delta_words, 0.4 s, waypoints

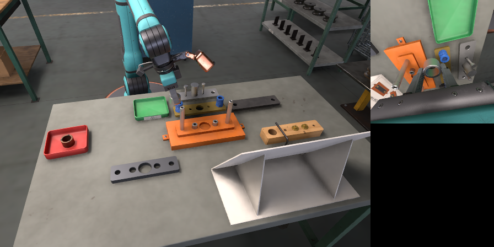R -32 543 720, 25 97 6, -21 0 98, 41. Camera 668, 1 69 73, 100 -1 0

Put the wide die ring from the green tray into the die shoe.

R right 93 down 7 near 55 tipaway 0 close 10
